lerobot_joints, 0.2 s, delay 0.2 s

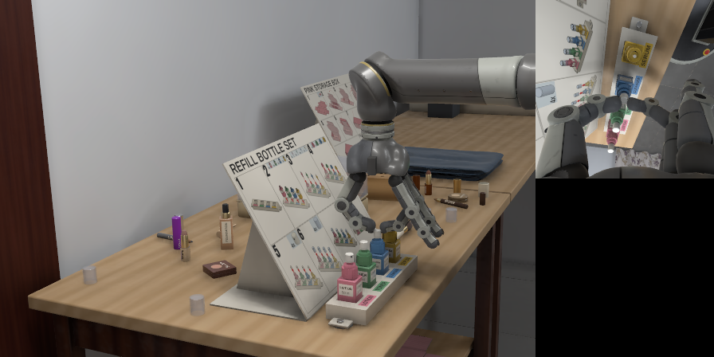R joints -99 84 -90 111 50 107 124, 431 343 109, -1 0 -100, -99 -17 1, 7, tips 0 -17 157, 30 104 173, 0 13 159, -30 102 174. Torso joints 749. Base. Camera -19 1629 543, 45 -86 -24, -89 -46 -3
{"j1.pos": -98.6, "j2.pos": 83.6, "j3.pos": -89.9, "j4.pos": 110.7, "j5.pos": 50.1, "j6.pos": 106.8, "j7.pos": 124.4, "grip.pos": 5, "thumb_x.pos": 0.0, "thumb_y.pos": -17.0, "thumb_z.pos": 157.1, "index_x.pos": 30.3, "index_y.pos": 104.3, "index_z.pos": 172.7, "middle_x.pos": 0.0, "middle_y.pos": 13.3, "middle_z.pos": 158.8, "ring_x.pos": -30.3, "ring_y.pos": 101.7, "ring_z.pos": 174.1, "t1.pos": 748.5, "forward.pos": 0.0, "left.pos": 0.0, "turn_left.pos": 0.0}

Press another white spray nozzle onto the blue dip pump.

{"j1.pos": -98.5, "j2.pos": 83.5, "j3.pos": -89.7, "j4.pos": 110.6, "j5.pos": 49.7, "j6.pos": 106.9, "j7.pos": 124.3, "grip.pos": 10, "thumb_x.pos": 0.0, "thumb_y.pos": -22.4, "thumb_z.pos": 157.2, "index_x.pos": 30.3, "index_y.pos": 98.8, "index_z.pos": 175.4, "middle_x.pos": 0.0, "middle_y.pos": 17.3, "middle_z.pos": 158.7, "ring_x.pos": -30.3, "ring_y.pos": 104.0, "ring_z.pos": 173.0, "t1.pos": 748.3, "forward.pos": 0.0, "left.pos": 0.0, "turn_left.pos": 0.0}
